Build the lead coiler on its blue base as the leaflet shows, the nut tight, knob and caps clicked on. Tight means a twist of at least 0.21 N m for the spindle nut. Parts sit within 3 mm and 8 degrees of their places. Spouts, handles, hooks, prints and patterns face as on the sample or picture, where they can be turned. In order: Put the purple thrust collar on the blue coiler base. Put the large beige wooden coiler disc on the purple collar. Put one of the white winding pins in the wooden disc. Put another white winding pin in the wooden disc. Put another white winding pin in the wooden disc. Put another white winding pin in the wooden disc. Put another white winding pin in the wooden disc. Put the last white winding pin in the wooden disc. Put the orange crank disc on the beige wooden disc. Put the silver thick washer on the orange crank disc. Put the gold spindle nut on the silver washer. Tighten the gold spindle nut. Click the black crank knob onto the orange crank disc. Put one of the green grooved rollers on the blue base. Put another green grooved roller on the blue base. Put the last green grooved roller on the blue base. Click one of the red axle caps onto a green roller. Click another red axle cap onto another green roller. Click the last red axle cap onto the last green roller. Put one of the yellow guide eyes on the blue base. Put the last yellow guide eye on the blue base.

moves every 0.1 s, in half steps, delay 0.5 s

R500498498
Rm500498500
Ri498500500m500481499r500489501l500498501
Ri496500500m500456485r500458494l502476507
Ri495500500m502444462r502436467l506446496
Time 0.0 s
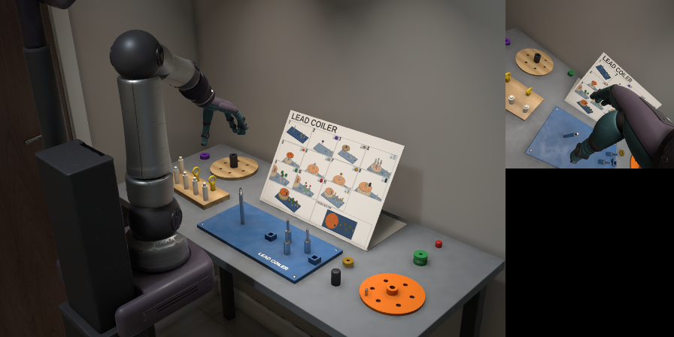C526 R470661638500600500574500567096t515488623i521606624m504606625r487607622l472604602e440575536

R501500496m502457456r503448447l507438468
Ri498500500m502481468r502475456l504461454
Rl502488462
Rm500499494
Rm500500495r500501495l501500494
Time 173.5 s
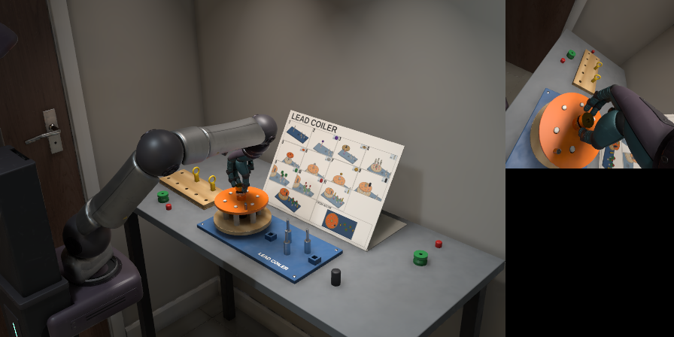C526 R482696629501600501433500575027t515526624i524567626m506567625r490540566l479539559e449632543

R498498500500628500500i499491497r500500497l501500497e397420441
R498498500500638500500i499490497m500491497r500500497l501501497
R498498500500640500500
R498500500500640498500t503519494r500500497l500500498
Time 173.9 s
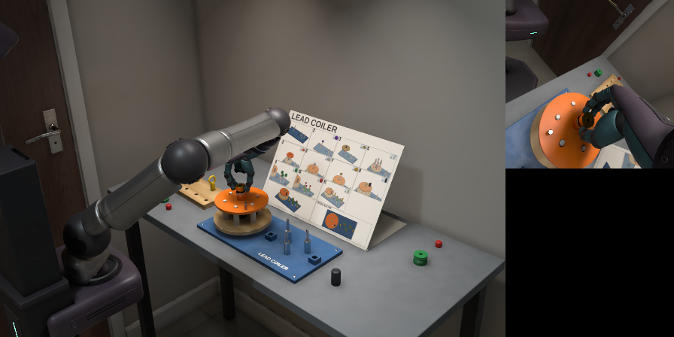C526 R482697629500600500417500556024t515527624i524565625m506566625r490541565l479539559e454637547

R498500500500640498500m499491497r500500497l500500498
R498500500500632498500
R499500498500614498500t504519494r500501497l500501498
R500500498500598498500
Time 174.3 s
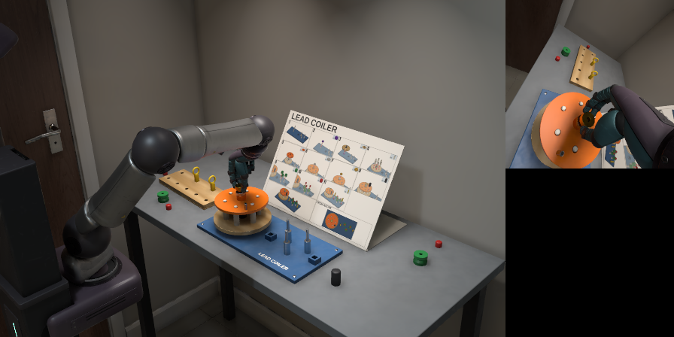C526 R482697629500600499486501599022t514528624i524565625m507566625r490541561l479540555e436622540

R500500498500586498500
R499500498500582498500r500501499l500501499
R498498500500578500500
R498500500500578500500
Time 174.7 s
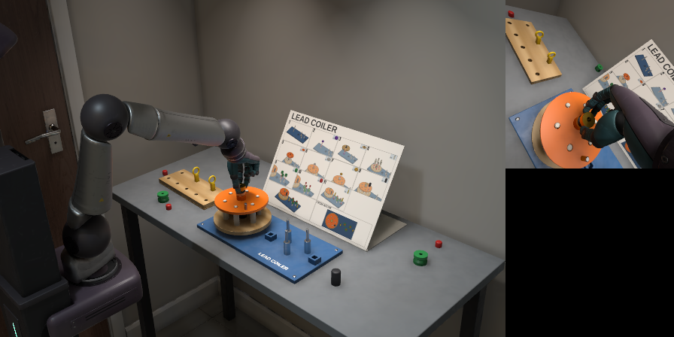C526 R482697629499600499556501583022t515528624i524565625m506565625r490541558l479540553e410608553

R498500500500582500500i498490497r499501499l500501499e495500530
R500500498500590498500
R500498498499598498500
R500498498498612500500
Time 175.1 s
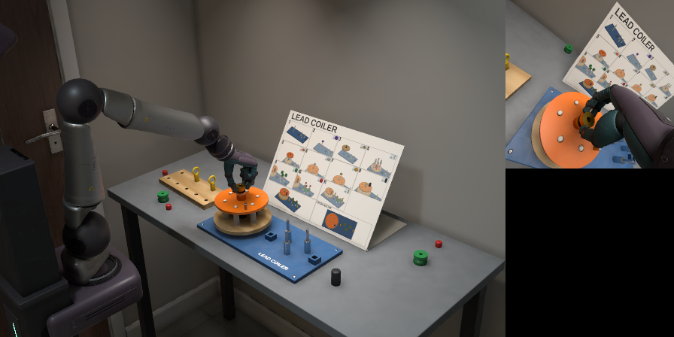C526 R482697629500600499584501554022t515528624i524565625m506565625r490542557l478541552e399605563

R500498498498624500500
R500498498498634500500
R500500498498638500500
R500500498498640500500
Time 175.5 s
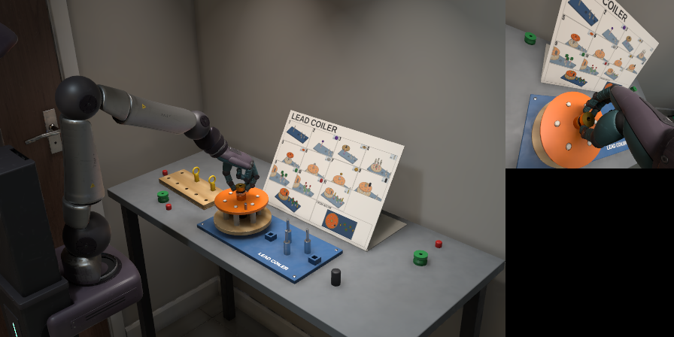C526 R482697629499600501600501508022t516529624i524565625m506565625r490543556l478542551e399605568

R500500498498640500500
R500498498500642500500
R499500498500640502500e578554563
R499498498500608502500
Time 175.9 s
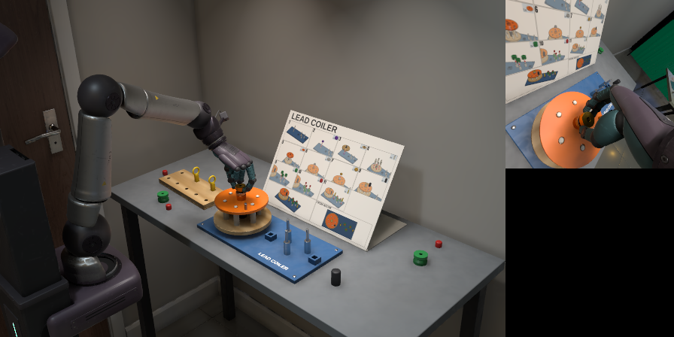C526 R482697630499600501580501439022t516528624i524565625m506565625r490543556l478542551e412609578

R499498498500564502500
hold
hold
hold
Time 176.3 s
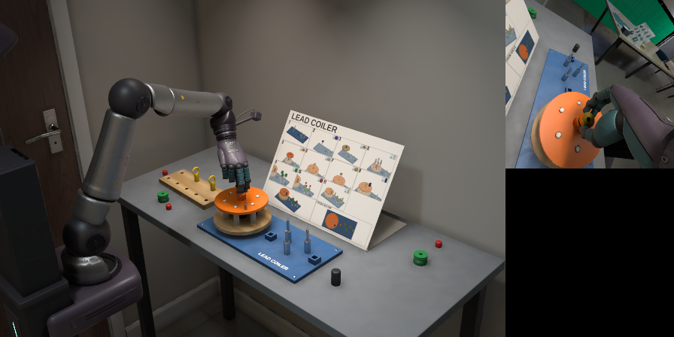C526 R482697630500600500502500400022t516528624i524565625m506565625r490543556l478542551e424617591

Rt501517495m500493497
R500498498500490500500t500508498i499496499m500497499
R500498498500452500500t500499500i500501500m500501500
R499498498502410500500t500498500i500503500m500503500
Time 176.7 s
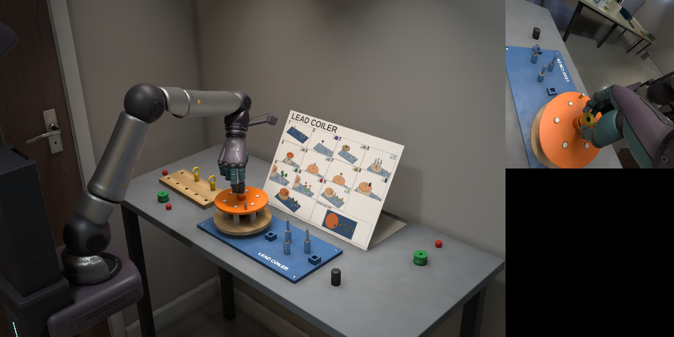C526 R482697630500600500484500401022t516528624i524565625m506565625r490543556l478542551e429620594

R499498498502378500500t500497500i500504500m500504500
R499498498500366500500e430452430
R499498498500362500500
R500498498500360500500r500498502l500499501
R499498498500360500500r501497503
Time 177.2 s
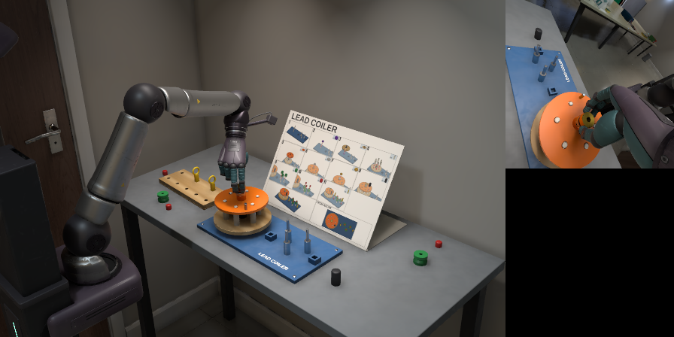C526 R482697630500600500504500400026t516526624i524567625m506567625r490543556l478542551e426617592

R499500498500362498500t499499500m500501500r500498506l501498505
R498500500500374498500l501499503
R498500500500384498500r500500504l501498504
R499498498502396499500l501498503
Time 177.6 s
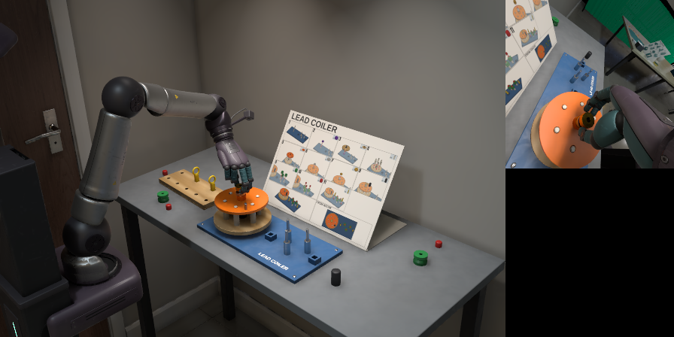C526 R482697629499600500573501432031t516524624i524570625m506569625r490542556l478542551e414610580

R499496498502406499500r500500502e475496467
R501496496502416499500r500500502l500500502
R503498497502422499500r500500502e514500466
R503498497502422499500r500500502l500500501
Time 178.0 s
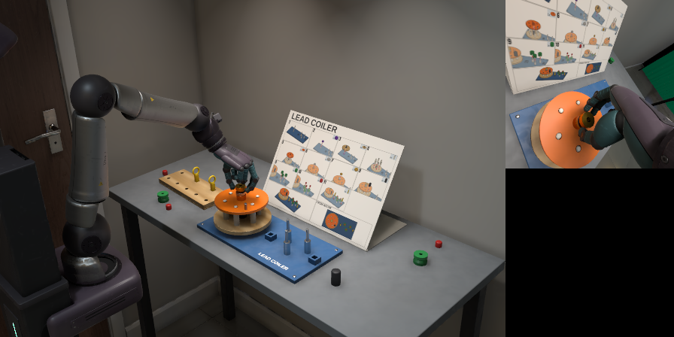C526 R482697630499600499600501499032t515523624i524570625m506570625r490540562l478540555e401606569

R502498499502420500500l500500501
R502496499502418500500
R502498500502410500500l500501501
R500496500502394499500
